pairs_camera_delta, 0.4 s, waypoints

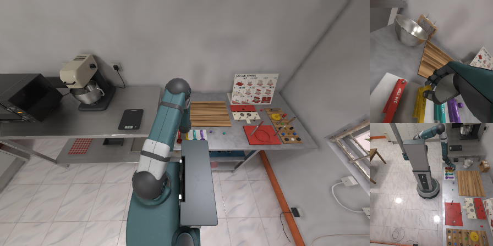R 17 56 1036, 0 56 83, 33 -78 53, 9, tips 15 34 123, 24 59 125, 8 58 125. Base. Head -90 53. Camera 922, 0 -60 -80

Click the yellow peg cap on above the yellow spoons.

position x=+0 y=+4 z=+5 rotation rx=+0.0 ry=-0.1 rz=+0.0 grip=-9 thumb thumb_x=+2 thumb_y=+27 thumb_z=-12 index index_x=-4 index_y=-16 index_z=-7 middle middle_x=-2 middle_y=-14 middle_z=-7 | base forward=+0 left=+0 turn_left=+0.0
